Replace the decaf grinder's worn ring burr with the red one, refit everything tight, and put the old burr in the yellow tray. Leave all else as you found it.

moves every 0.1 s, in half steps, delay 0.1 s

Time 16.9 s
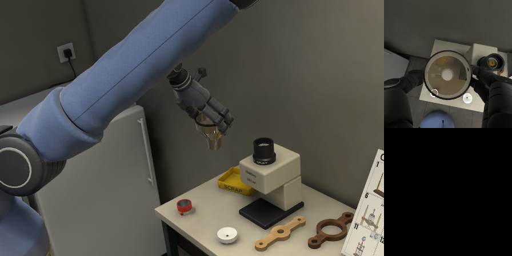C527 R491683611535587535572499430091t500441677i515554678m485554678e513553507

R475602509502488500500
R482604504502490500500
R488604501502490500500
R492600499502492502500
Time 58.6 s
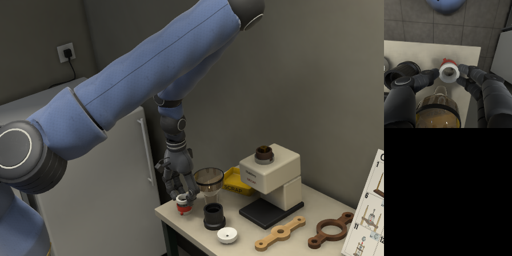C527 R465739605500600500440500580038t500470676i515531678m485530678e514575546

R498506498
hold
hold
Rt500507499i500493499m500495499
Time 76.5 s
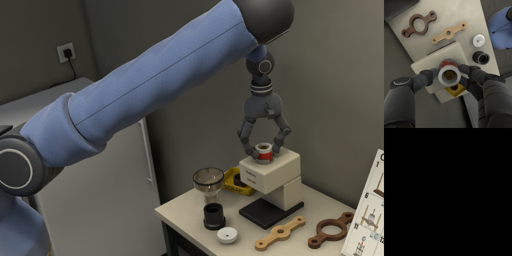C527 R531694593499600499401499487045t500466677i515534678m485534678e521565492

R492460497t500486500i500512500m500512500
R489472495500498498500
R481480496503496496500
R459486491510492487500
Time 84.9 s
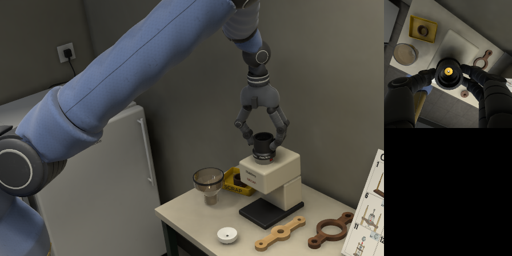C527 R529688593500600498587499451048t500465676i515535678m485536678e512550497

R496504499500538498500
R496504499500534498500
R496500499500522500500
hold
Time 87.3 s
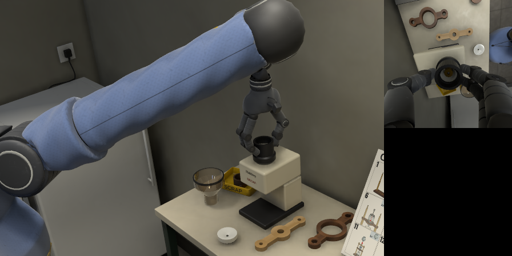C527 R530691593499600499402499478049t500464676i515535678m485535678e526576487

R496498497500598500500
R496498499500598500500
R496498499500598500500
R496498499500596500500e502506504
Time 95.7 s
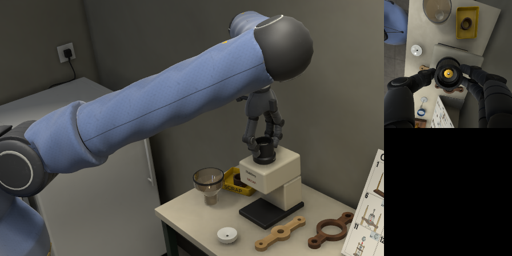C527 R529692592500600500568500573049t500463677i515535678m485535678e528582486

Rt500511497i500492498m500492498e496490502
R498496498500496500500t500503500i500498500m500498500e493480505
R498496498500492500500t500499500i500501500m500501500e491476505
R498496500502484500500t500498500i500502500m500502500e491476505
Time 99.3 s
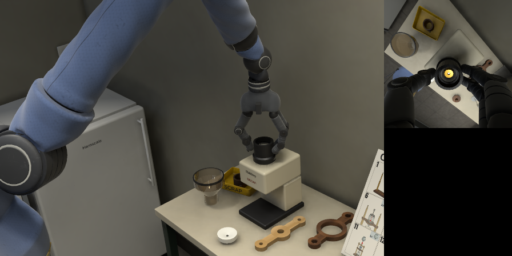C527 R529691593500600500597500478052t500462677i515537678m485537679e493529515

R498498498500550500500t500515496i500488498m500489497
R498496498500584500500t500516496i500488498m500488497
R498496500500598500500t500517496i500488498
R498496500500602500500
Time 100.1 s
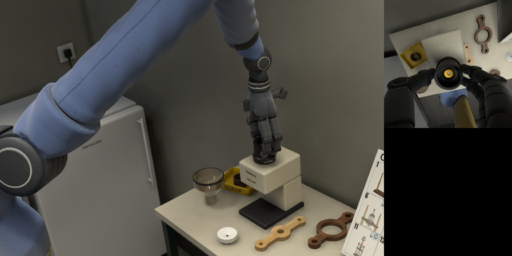C527 R529692593500600500514500401050t500463676i515536678m485535678e507544501

R498496498500602500500
R498496498500602500500e529540486
R498496498500602500500
R498496498500602500500
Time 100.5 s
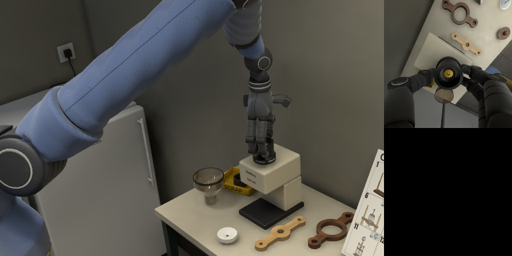C527 R530692593500600500442500418050t500463676i515536678m485535678e513551496

R498498498500602500500
R498496498500600502500
R496496499500600502500e521538493
R496498499498602500500
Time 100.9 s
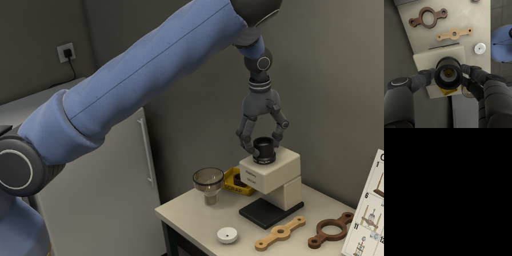C527 R530692593500600500404500472050t500463676i515536678m485535678e517558493

R496496499498600500500
R496496499500592500500e514526496
R496496499500588500500e510518499
R496496499500590502500
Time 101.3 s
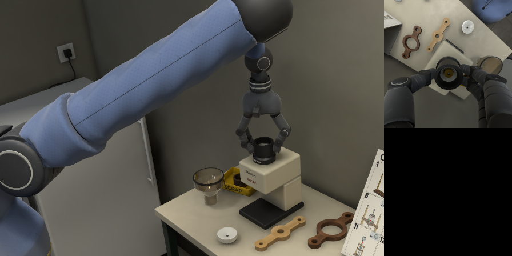C527 R530692593500600500410500543049t500463676i515536678m485535678e520564491

R496498499500594502500e517534492
R496498499500596500500
R496496499500596500500
R496496499500596502500
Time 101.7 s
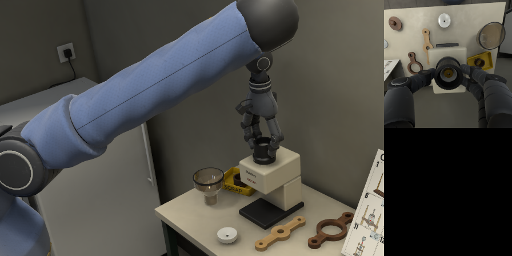C527 R530692592500600500466500594049t500463677i515535678m485535678e524571489

R496498499500598502500
R496496500500598500500
R496496500500596500500
R496498500500592500500
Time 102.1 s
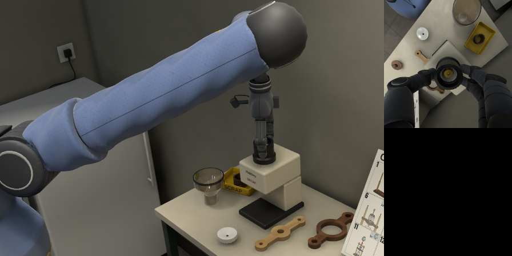C527 R530692592500600500529500596049t500463677i515535678m485535678e526576487

R496498500500560500500
R496496500500524500500
hold
hold
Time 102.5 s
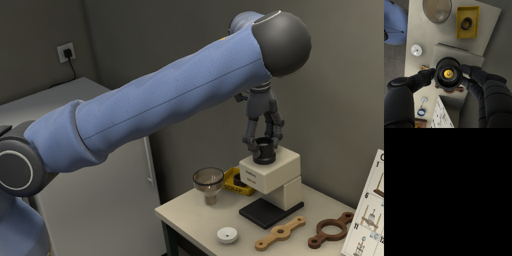C527 R529692592500600500568500573049t500463677i515535678m485535678e527580487

Rt500513497i500490498m500490498e496488502
R498496500502496500500t500505499i500496499m500496499e491478505
R496496499500492500500t500499500i500501500m500501500e491476507
R496496499500484500500t500498500i500502500m500502500e491476507
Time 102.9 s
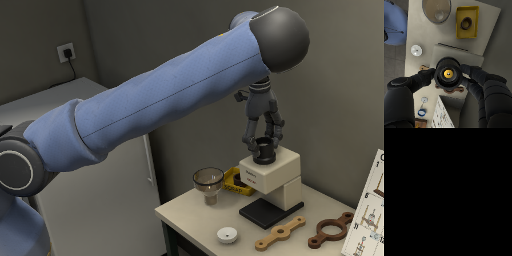C527 R529692593500600500568500574050t500463677i515536678m485535678e526577487

R498498500502454500500t500497500i500503500m500503500
R498496498502420500500t500496500i500504500m500504500
R500496498500404500500t500496500i500504500m500505500e487470510
R500496498500402498500
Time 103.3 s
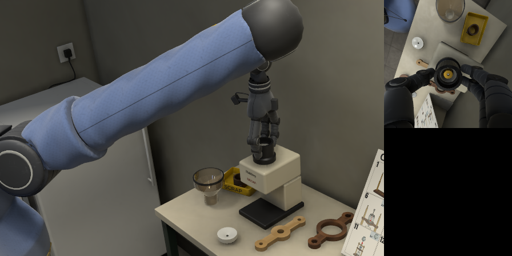C527 R529692593500600500531500595059t500458677i515540678m485539678e523569489

R498496498502408498500t500499500m500502500
R498496498502412500500
R500496496500412500500e495492511
R498496498500408500500
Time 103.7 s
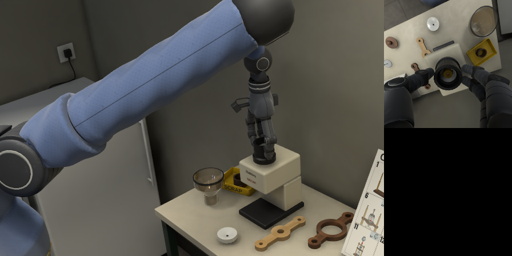C527 R530692593500600500464500593062t500457677i515541678m485542678e520564491

R498498498500406500500
R498496500502402498500
R496496500502400498500
R496496499500400500500
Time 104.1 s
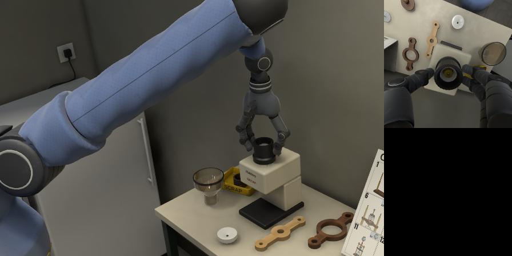C527 R530692593500600500416500554063t500457677i515541678m485542678e518559493

R498496498500400500500
R500496500502398500500e479466523
R498496498502398500500
R496496499502398498500
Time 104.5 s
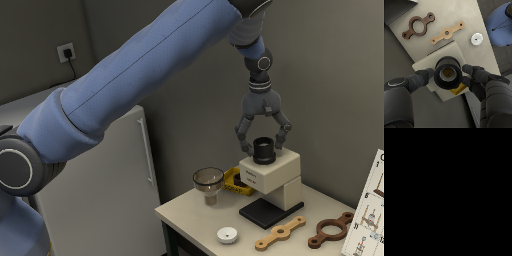C527 R530692593500600500404500472063t500457677i515541678m485542678e512549498

R496496499502398498500
R498494498502398500500
R498494498500398500500
R498496496500400498500e474472532
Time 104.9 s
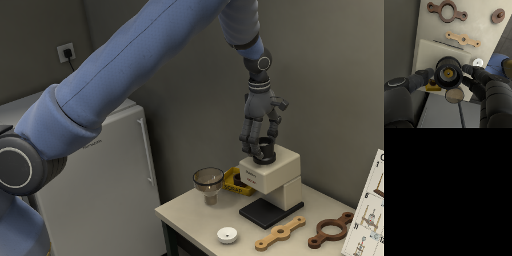C527 R529692593500600500442500419063t500457677i515541678m485542678e508544501

R496498499502398500500
R496496499502398500500
R498496496502400500500e472474534
R498496496500400500500
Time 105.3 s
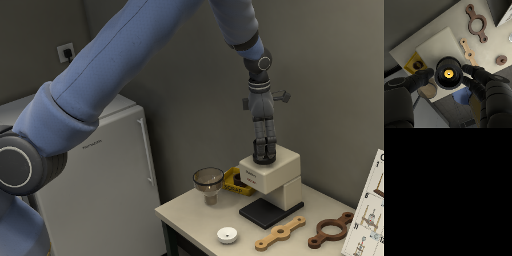C527 R529692593500600500523500403063t500457677i515541678m485542678e499535509

R496496497500398500500
R496496499502398500500t500505500i500495500m500495500
R498496496502400500500
R500496496502406500500t500505500i500495500m500495500
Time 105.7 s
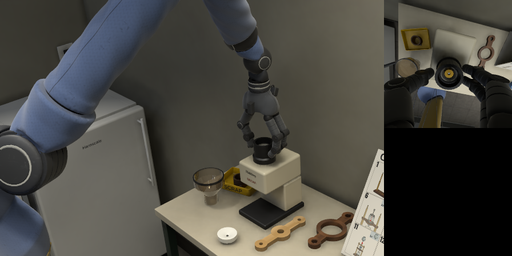C527 R529692593500600499578500438061t500458677i515541678m485541678e494530515

R500496496502442500500t500505500i500495500m500494500
R498496498t500501500i500499500m500494500e514512496
R498496498500504500500t500503499i500497499m500497499e526522485
R498496498500516500500t500511497i500491498m500492498e530524480
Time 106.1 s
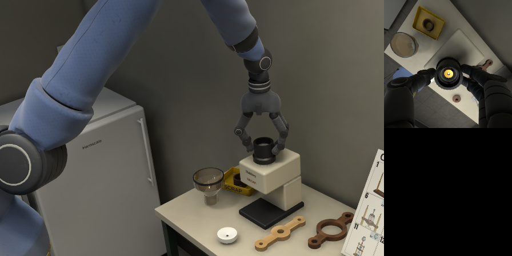C527 R529692593500600500597500477053t500461677i515537678m485536679e492529516

R496496500500550500500t500519495i500486497m500487496
R496496500500584500500t500521494i500485496m500485496
R498496500500600500500i500484496m500484496
R498496498500604500500
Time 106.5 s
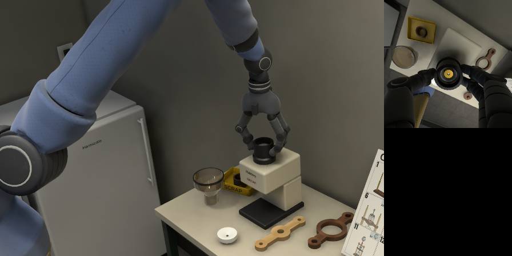C527 R529692593500600500578500437049t500463676i515536678m485535678e498534509

R498496500498604500500
R498496500498604500500
R498496500500604500500
R498496498500604500500
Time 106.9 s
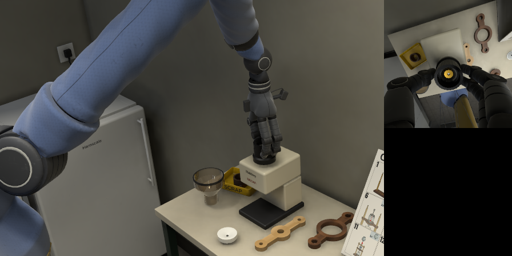C527 R529692593500600500521500402049t500463676i515535678m485535678e504540505

R498496498500602500500e530538482
R498496498500602500500
R498496498500602502500
R498496498500600502500
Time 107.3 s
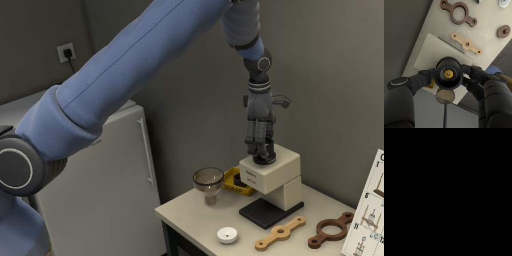C527 R530692593500600500439500421049t500463676i515535678m485535678e512550497

R498496498498598500500
R496496499498598500500e523536493
R496496499500598500500
R496496499500598502500
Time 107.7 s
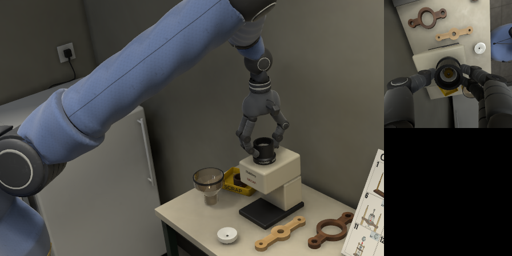C527 R530692593500600500402500483049t500463676i515535678m485535678e516557494

R498496498500598502500
R496496499500598500500
R496496499498594500500e516528496
R496496499500590502500e506512501
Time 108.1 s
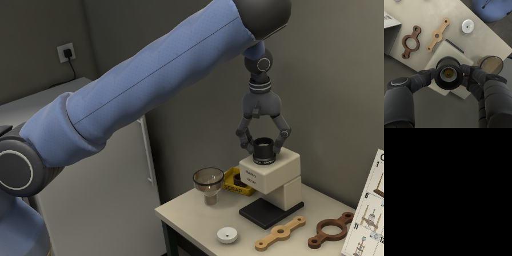C527 R530692593501600500415500553049t500463676i515535678m485535678e520564491

R496496499500588502500
R496496499500594502500
R496496499500588502500
R496496499500554500500
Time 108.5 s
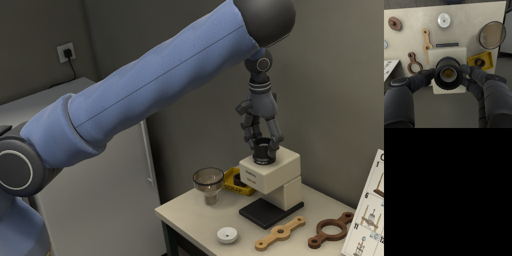C527 R530692593500600500466500594049t500463676i515535678m485535678e523569489

hold
hold
Rt500519495i500488497
R498496500500508500500t500509498i500494499m500492499
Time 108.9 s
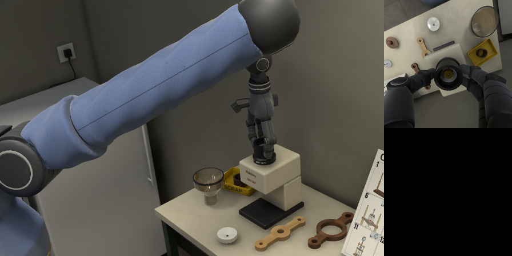C527 R529692592500600500479500598049t500463676i515534678m485535678e523569489

Rt500499500i500501500m500501500
R498494498502508500500t500499500i500502500m500502500
R498492498502508500500t500498500i500503500m500503500
R498472498t500497500i500503500m500504500
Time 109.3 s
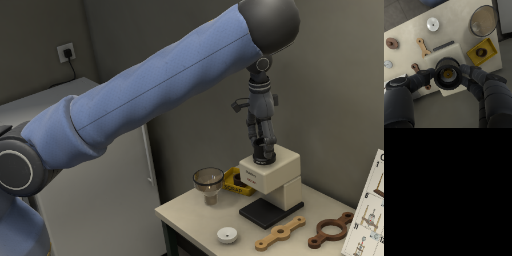C527 R529692593500600500481500598053t500460676i515536678m485537678e523570489

R498452498t500499500m500502500
R496444499500498500500t500491500i500511500m500510500e486470500
R494452499500494500500t500483500i500519500m500517500
R490466501500488498500t500476500i500525500m500524500
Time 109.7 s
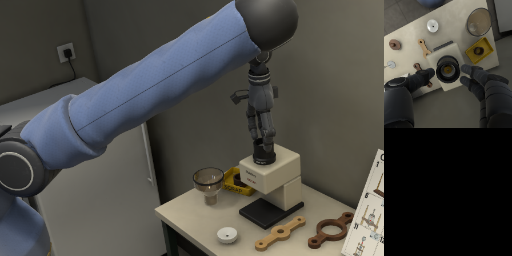C527 R529683593500600500482499598067t500454677i515543678m485544678e520564487

R484480504501482496500t500481500i500520500m500520500
R467486510506462487500
R450484516511442478500
R436486520516426468500
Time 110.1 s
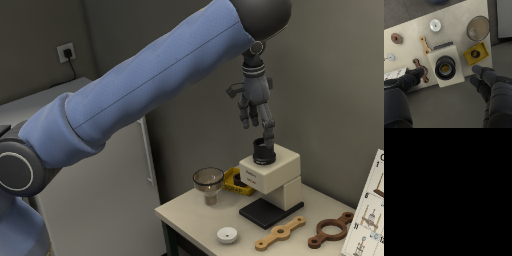C527 R525680595506600504461499592111t500432677i515566678m485566679e518559486

R434492520517416460500
R436498520511410456500
R440502520503408457500
R444506521495408460500
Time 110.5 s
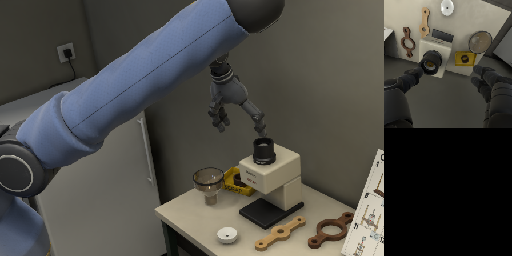C527 R512679600526594522415512551112t500432677i515567678m485567679e515555485

R446508521488408465500
R448510519480408468500e492488529
R450514518476408469500e490486535
R452520518474408471500e497494539
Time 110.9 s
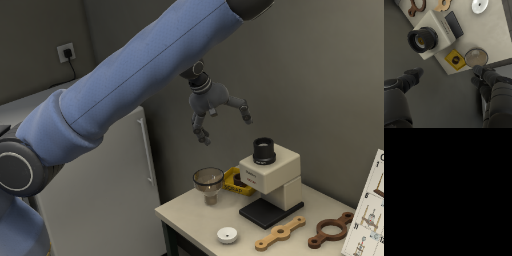C527 R502681605531590531409537483113t500432677i515567678m485567678e512550493

R456524516472408471500e501500538
R462530515474408471500e501504538
R464534515476408469500
R465540510476408467500
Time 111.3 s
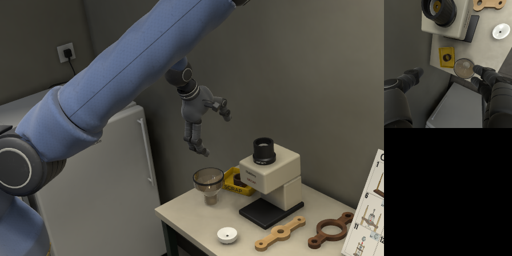C527 R494687609529590532444543429113t500432677i515567678m485567678e510548501

R469544510478408467500
R473550507477408465500
R478556505479408462500
R480564504481412460500
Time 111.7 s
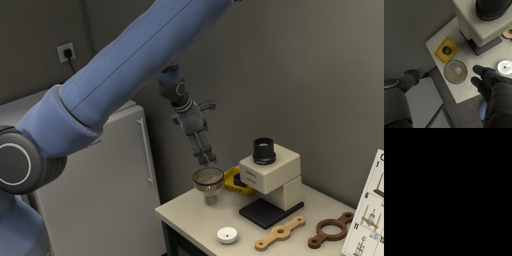C527 R487699612528589535523530407113t500432677i515567678m485567678e510550516

R486568502481416460500
R490568501484430466500e514542549
R494560499487448475500e515542538
R496536499492470487500
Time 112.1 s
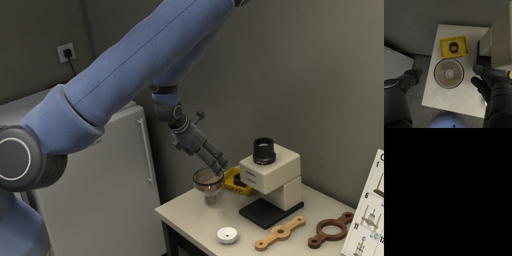C527 R485714613530587539574504433113t500432677i515567678m485567678e511557529

R498510498
hold
hold
R500506504
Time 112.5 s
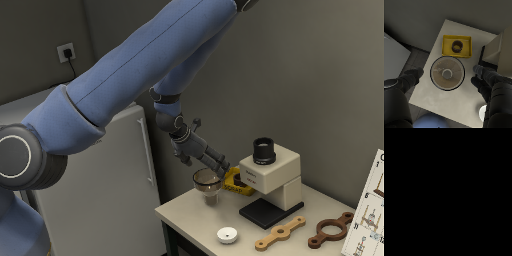C527 R485717613530587540580500440113t500432677i515567678m485567678e512559529

R503516508t500508500i500496500m500497500
R503524508i500495500m500496500
R500530504t500506500i500495500
R498536500t500501500i500495500m500496500
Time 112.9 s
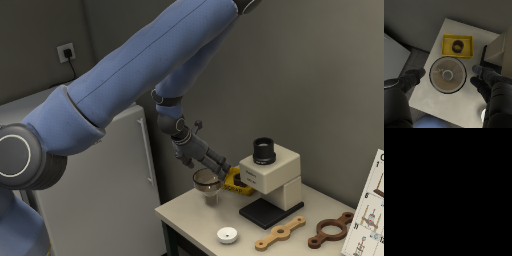C527 R485720615530587540580500440104t500438677i515564678m485565678e513561531

R498536498i500495500m500496500
R498530496i500495500m500496500
R498522496t500502500i500495500m500496500
Rt500503500i500495500m500496500
